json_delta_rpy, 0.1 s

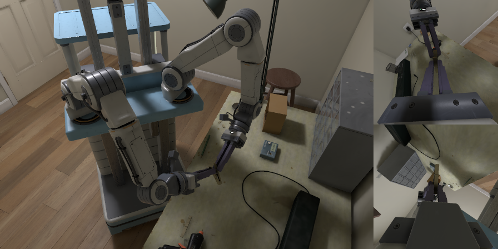R 659 166 170, -30 85 -43, -69 -50 -52, 9. L 648 202 163, 53 -72 -44, -82 -30 -49, 9. Camera 1105 -93 875, -67 26 -69, 35 94 2

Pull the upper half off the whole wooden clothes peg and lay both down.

{"right": {"position": {"x": -2.1, "y": -1.1, "z": -1.4}, "rotation": {"roll": -0.3, "pitch": -0.2, "yaw": 0.5}, "grip": 0.00}, "left": {"grip": 0.00}}
